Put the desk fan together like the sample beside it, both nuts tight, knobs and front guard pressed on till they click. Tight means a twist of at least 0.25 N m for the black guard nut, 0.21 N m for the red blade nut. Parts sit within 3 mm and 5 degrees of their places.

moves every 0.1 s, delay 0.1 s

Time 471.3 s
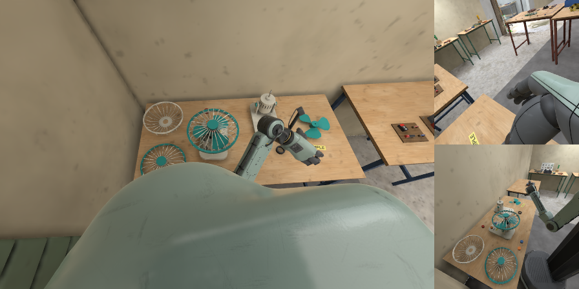C563 R598657331560562549551518416115t519487648i527625649m505626650r484626645e505662265

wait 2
R499500501 B500500499
B500500497
R498500502 B500500495
R498500502500499500500 B499500494
R497500503 B499500493
R496500503500499500500 B500500492
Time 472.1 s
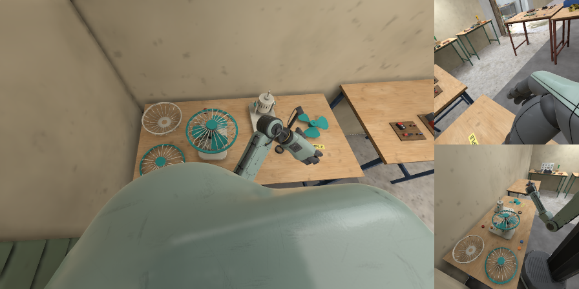C563 R597657332560563550551518416115t519487648i527625649m505626650r484626645e505662265

R495500505500498500500 B500500491
R494500507 B499500490
R493500507500498500500 B499500488
R492499506500498500500 B499500487
R491499507500498500500 B499500486
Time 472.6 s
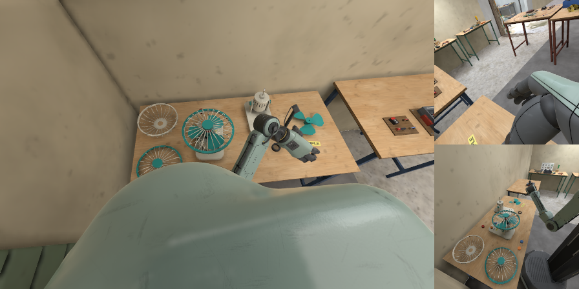C563 R594657335559563551554517417115t519487648i527625649m505626650r484626645e504662265

R490500509500497500500 B499500485
R489500510500497500500 B499500484
R488500510500497500500 B499500484
R487500510500497500500 B498500483
R486500510500497500500 B498500481
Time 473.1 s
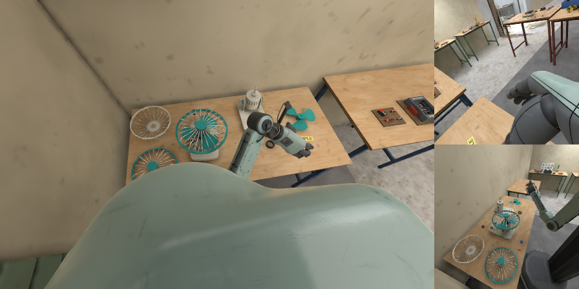C563 R588657340556562554558517420115t519487648i527625649m505626650r484626645e502662266

R486500510500496500500 B499500480
R485500511500496501500 B499500480
R483500513500496501500 B498500479
R483500513501496500500 B498500478
R483500511501496500500 B499500478
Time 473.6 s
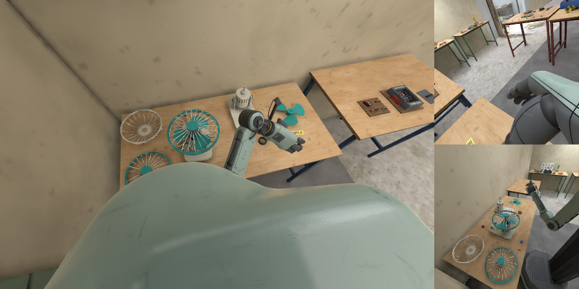C563 R580657347552563558563517424115t519487648i527625649m505626650r484626645e501662266

R481500511500495500500 B499500478
R480500513500495500500 B498500477
R480500513500495500500 B498500476
R480500512500495500500 B498500476
R479500511500495500500 B498500476
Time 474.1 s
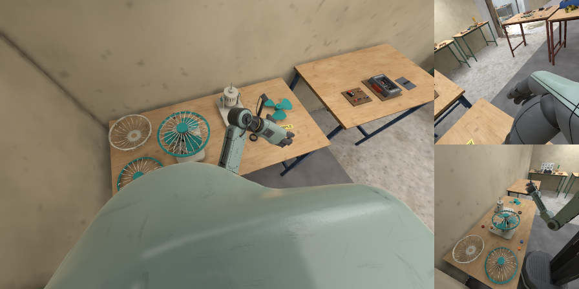C563 R569657354548562562569517430115t519487648i527625649m505626650r484626645e498662267

R478500511500495500500 B498500476
R478500511500495500500 B498500476
R478500511500495501500 B498500476
R478500511500495501500 B498500475
R477500510500495500500 B499500475
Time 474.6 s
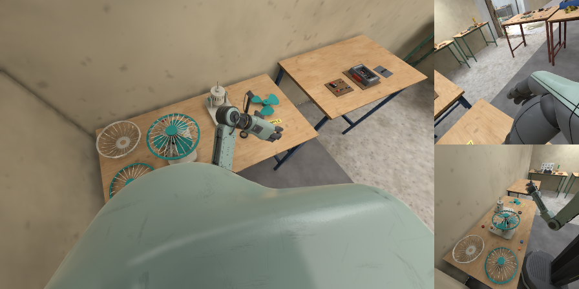C563 R557657361542562566575517436115t519487648i527625649m505626650r484626645e496662267

R477500509500495500500 B499500476
R476500509500495500500 B498500477
R476500509500495500500 B498500477
R477500508500495501500 B498500477
R478500508500495501500 B498500477
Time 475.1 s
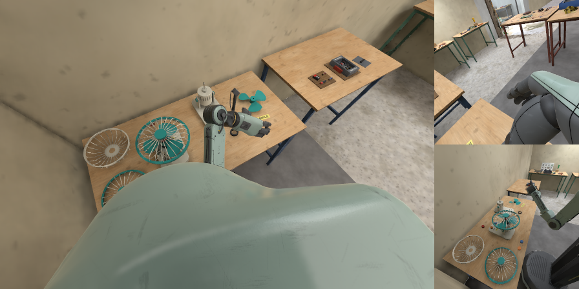C563 R543657366536562569581517443115t519487648i527625649m505626650r484626645e493662267

R478500507500495500500 B498500478
R478500506500495500500 B499500479
R477500506500495500500 B499500479
R478500506500495500500 B499500480
R480500505500495500500 B498500481
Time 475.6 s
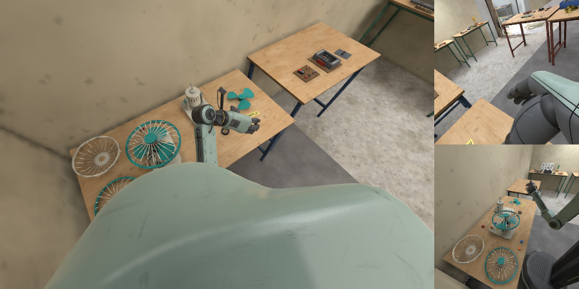C563 R530657370529563572585517451115t519487648i527625649m505626650r484626645e491662267

R480500504500496500500 B498500482
R481500503500496501500 B499500482
R482500503500496501500 B499500483
R482500504500496500500 B499500485
R483500503500496500500 B499500486
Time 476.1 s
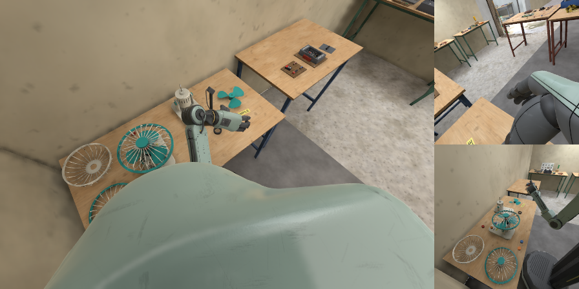C563 R519657373523563574589518458115t519487648i527625649m505626650r484626645e489662267

R484499502500497500500 B499500487
R485500502500497500500 B499500488
R486500502500497500500 B499500489
R488500501500498500500 B499500490
R489500501500498500500 B499500491
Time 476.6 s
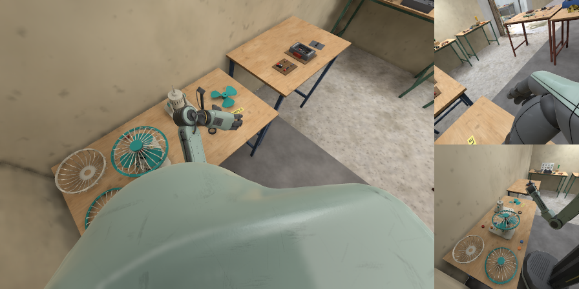C563 R510657374519563576591517463115t519487648i527625649m505626650r484626645e487662267

R490500501500498500500 B500500492
R491500501500498501500 B500500494
R492500501500498501500 B500500495
R493500500500498500500 B499500496
R495500500
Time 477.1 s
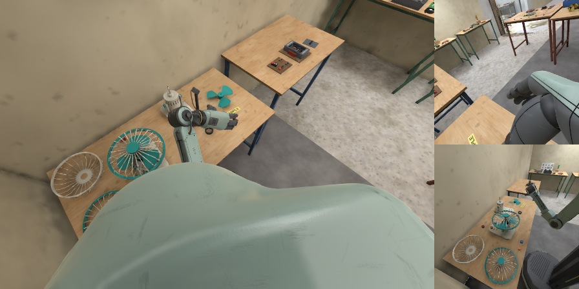C563 R505657375516563576592518466115t519487648i527625649m505626650r484626645e486662267

R496499500
R497500500500499500500
R497500500
hold
R500500500
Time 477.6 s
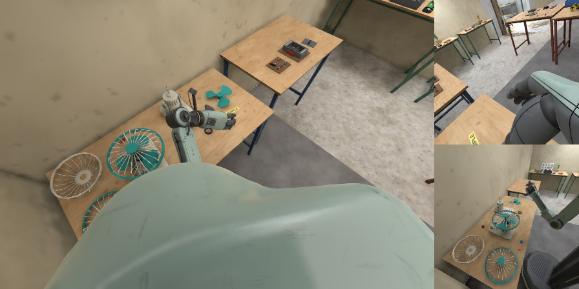C563 R503657375514563576593518468115t519487648i527625649m505626650r484626645e486662267

hold
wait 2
Rr500499500
Ri501500500m501500500r500479501
Ri503500500m502500500r500444487
Rm503500500r502427452
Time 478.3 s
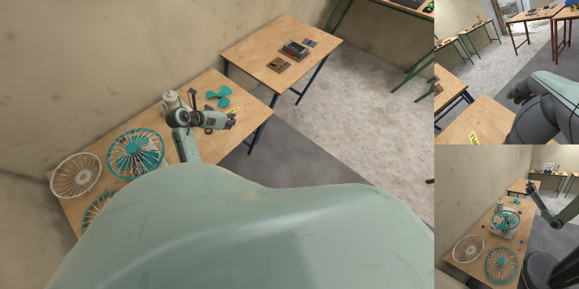C563 R502657375514563577593518468115t519487648i527625649m505626650r484620646e486662267

Rr503450440
Rr502480454
hold
Rr501499492
R500501499t500501500i500496501m500499500r500501495
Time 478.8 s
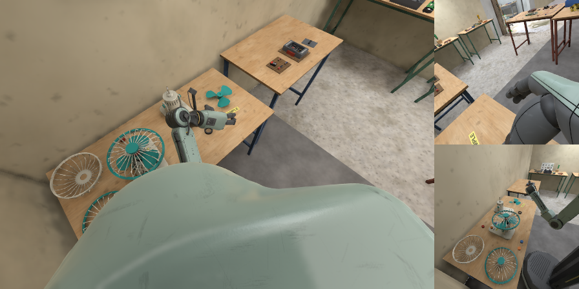C563 R502657375514563577593518468115t519487647i530625649m508626650r486548584e486662267

R499507493497498500500t500504501i500493501m500495500r500501497
R498514486494495500500t500508501i500490501m500492500
R497519480490493500500t500510501i501490500m500490500
R495522476486492500500t500511500i501490499m500489500
R493523477483492501500t500510500i500490500m500489500
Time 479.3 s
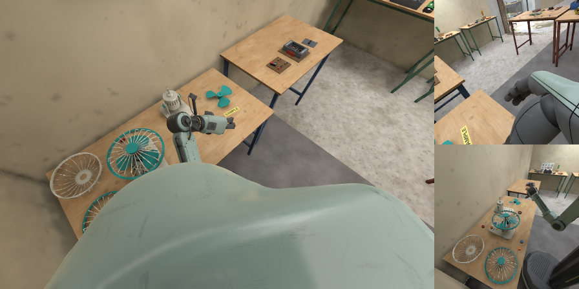C563 R501663369510569571595515473101t520495649i530614650m508618650r486548580e487663262

R493523479483492501500t500510500i500490500m500489500
R492523481483492500500t500511500i500490500m500489500
R490524481483491499500t500511500i500489500m500489500
R485525479485490498500t500510500i500489500m500489500
R480526477487489497500t500510500i500489500m500489500
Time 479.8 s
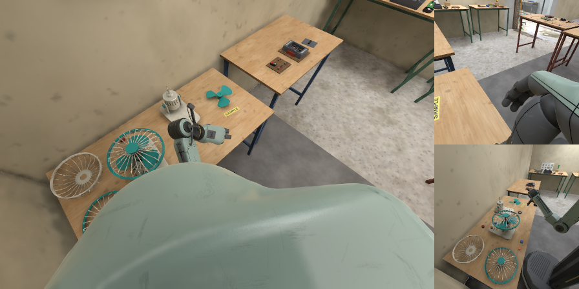C563 R496677356500588547598508485068t520512649i531597650m508600650r486548580e489664257

R473525475490486496500t500510500i500495500m500490500
R466523472494485495500t500508500i500496500m500495500
R462519470496484495500t500503500m500497500
R460515470497484496500t500498500i500499500
R459512471497484497500t500505499i500496499m500496499r500500499
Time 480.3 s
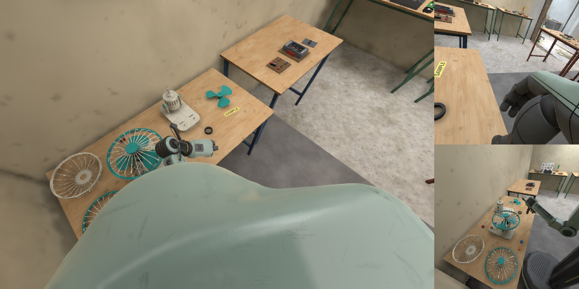C563 R480690341498595531599498510043t520524649i531587650m508588650r486548580e492664246

R458511470497484498500t500501500i500499500m500499500r501500500
R459510469497483499500t500503500i500499500m500499500r501500500
R459509468497483500500t499500500i500502500m500501500r500500501
R461509467497483500500m500501500
R462509466497483501500i500501500
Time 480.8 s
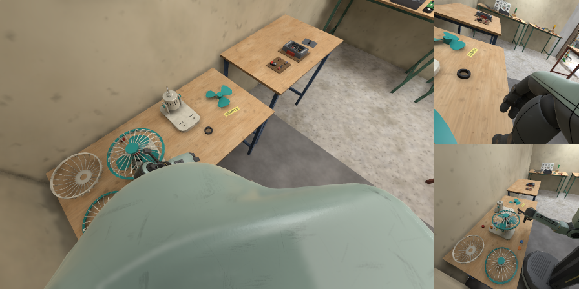C563 R457697324495597526591494540040t520526649i531585650m508585650r487548580e498664240

R463510466496483501500
R464512466495482500500
R467512467494482498500
R471512468493483497500
R475513471493483497500
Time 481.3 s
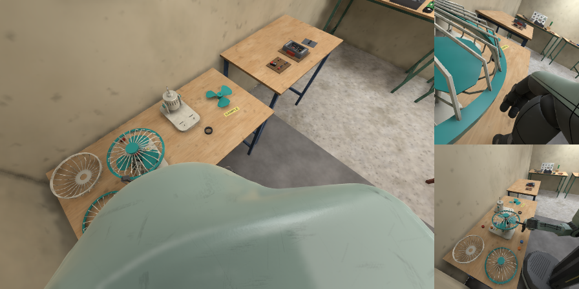C563 R437703305491598516573496568041t519526648i531586650m508586650r487548580e502664242

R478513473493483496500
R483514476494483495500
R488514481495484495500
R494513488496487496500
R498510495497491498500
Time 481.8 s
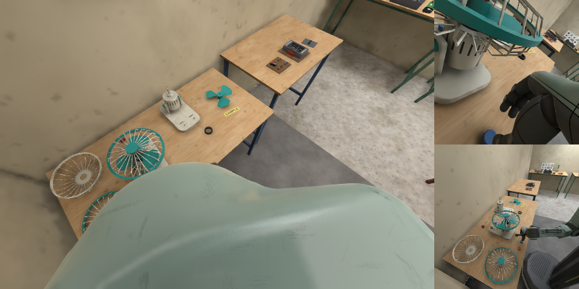C563 R427711290498600503548498588041t519526648i531586650m508586650r487548580e501664244

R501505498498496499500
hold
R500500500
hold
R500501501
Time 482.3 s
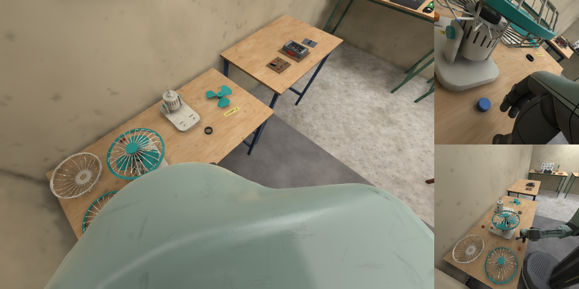C563 R426713289500600500540500592041t519526648i531586650m508586650r487548580e502664244

R500505507
R500510514
R500513518
R500514520
R497512518
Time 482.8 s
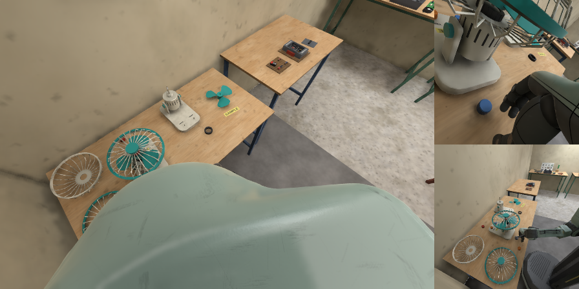C563 R426717294500600500540500592041t519526648i531586650m508586650r487548580e501664243

R493510514
R490507510
R489505507
R490505505
R491506503
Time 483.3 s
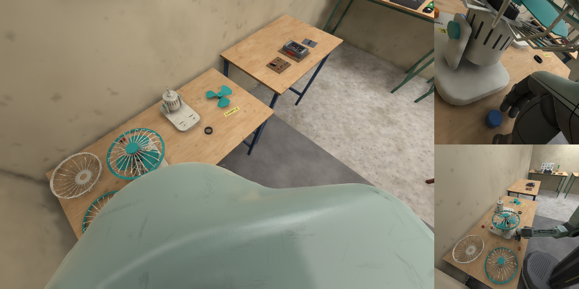C563 R423723301500600500540500592041t519526648i531586650m508586650r487548580e496664244

R494506502
R498505501
R500504500
Rt501500500
hold
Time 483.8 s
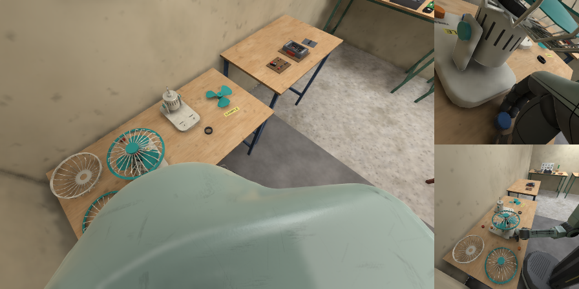C563 R420725302500600500540500592040t519526648i531586650m508586650r487548580e493664245

hold
R501500500t501502500i500497500m500497500
R501499500t501506500i500494500m500494500
Rt500509500i500491500m500491500
R500499500t500510500i500490500m500490500
Rt500510500i500490500m500494500
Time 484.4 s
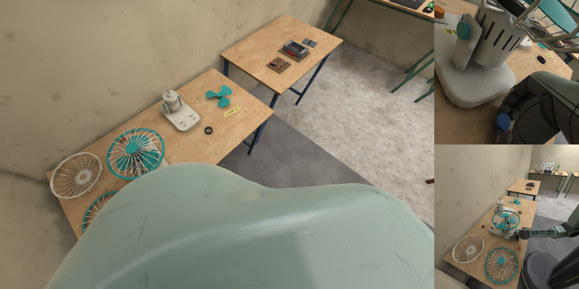C563 R420725302500600500540500592027t519533648i531579650m508579650r487548580e493664245

Rt500497500i500501500m500495500
Rt501503499i499497499m500499499r500500499
Rt502511497i498493498m500496498r500500497
Rt502519495i498490497m500494497r500500496
Rt502515496i499492498m500495498r500500496
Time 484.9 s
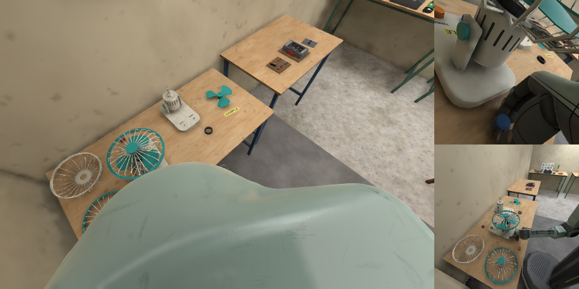C563 R420725302500600500540500592022t519534649i531577650m508574649r487549578e493664245

Rt502515496i499491497m500494498r500500496
Ri499490497r500500497
R501499499t502515496r500500497
R505493493500501499500t502516496r500501497
R512485488499503498500r500501497
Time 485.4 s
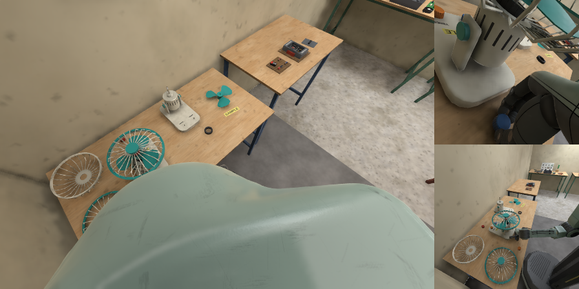C563 R421724302500600500541500591021t519535648i531576650m508574649r487549573e493664245

R524477487499507498500t502517495r500501497
R534471491498509497500t502519495i498489497m499493497r500501497
R535466503498507497500t502520494i498488497m499492497
R532463515499505498500r500501498
R528462524i498488496r500502499
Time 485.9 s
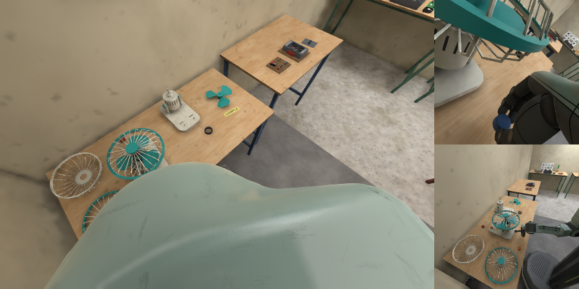C563 R435709299504600498551500586020t519536648i532576650m508574649r487550568e501664243

R524462530501500499500
R520465535502497499500
R518468540503494499500
R516473544503490499500
R513477548503487499500
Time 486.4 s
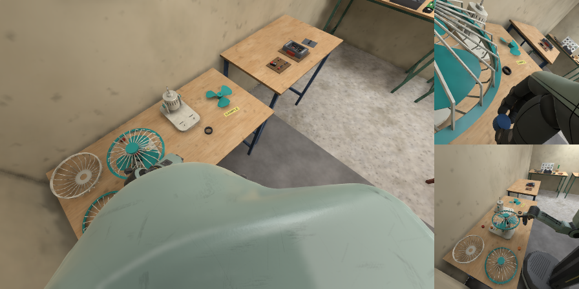C563 R448690317504600500546499589020t518536648i532576650m508573649r487552567e500664240

R510484549504484499500
R508490550505482500500
R505495548506482501500
R504500545507482501500
R503504544507482500500
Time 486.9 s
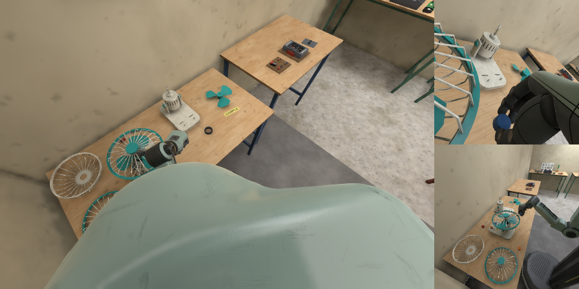C563 R452684343503600507516493598020t518536648i532576650m508573649r487552567e494664243

R501507545507482500500
R499510547507482501500
R498513549506482500500t504520494
R497515550502483499500
R495517551498484498500
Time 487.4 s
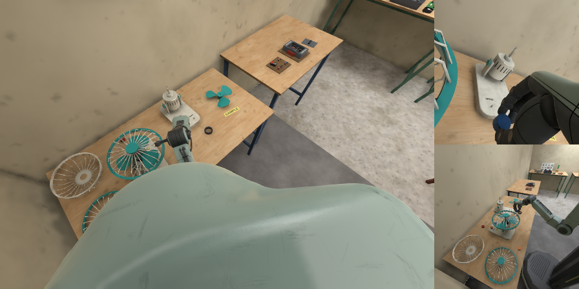C563 R452689369499599516482484597020t519536648i532576650m508573649r487552567e490664252

R494519550495487498500
R493520546493489499500
R492522540494491499500
R492524534495492499500
R492525529496493500500
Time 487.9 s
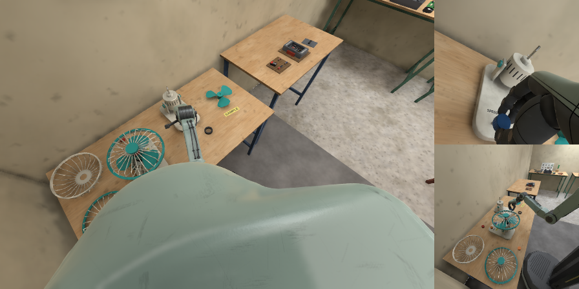C563 R448701392500600504460497592020t519536648i532576650m508573649r487552567e484658279

R495525520498494500500
R498522511499496500500
R499512504
R500503501
hold
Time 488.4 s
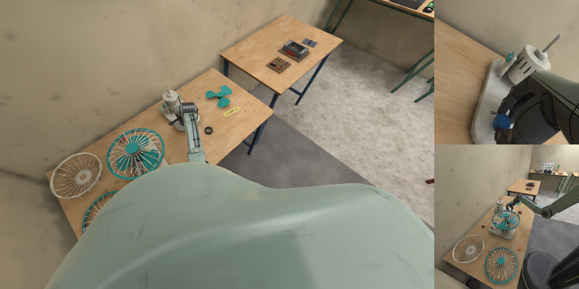C563 R446711400500600499453501588020t519536648i532576650m508573649r487552567e483653291

hold
R500501500
R501503500
R502504500
R502504501
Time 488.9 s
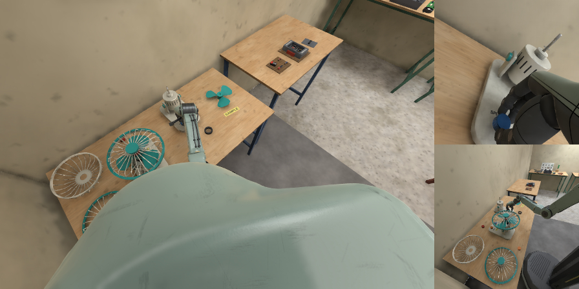C563 R447712400500600500453500588020t519536648i532576650m508573649r487552567e483653291

R502505501
R502506501
R501505501
R500505501
R500505500
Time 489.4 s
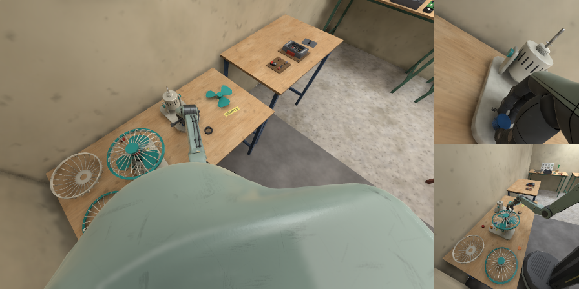C563 R447715400500600500453500589020t519536648i532576650m508573649r487552567e483653292

R500505500
R500505500
R500504500
Ri497487496
hold
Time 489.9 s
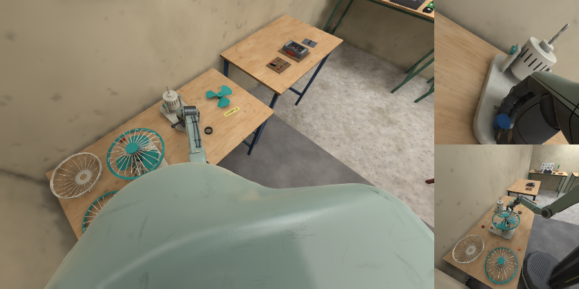C563 R447717400500600500453500588020t519536648i532576650m508573649r487552567e483653292

hold
Rt502512497i499492498m500496499
Rt500502500i500499500m500499500
Rt500499500i500501500m500501500
R500501500
Rt500500499i500501500m500501500
Rt500499500m500501500
Rt500496500i500504500m500505500
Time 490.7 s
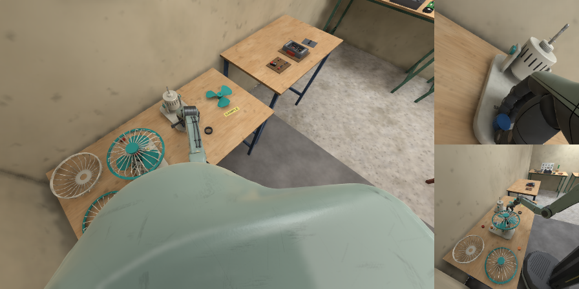C563 R447717400500600500453500589024t519533648i531578650m508574649r487552567e483653292

Rt500492500i500508499m500511500r500498505
Rt500490500i500510499m500513500r500499506
Rt501494500r500499506
Rr500499506
Ri499500500r500498505
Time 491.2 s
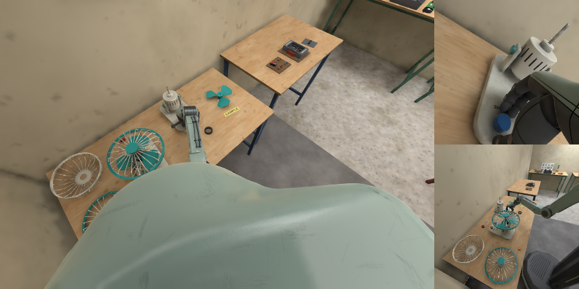C563 R448718400500600500453500589045t519524648i531588650m508588650r487551573e483653292

R500497500r500498505
R500489500
R499483503501500501500
R496485509504500502500
R494490514506500503500
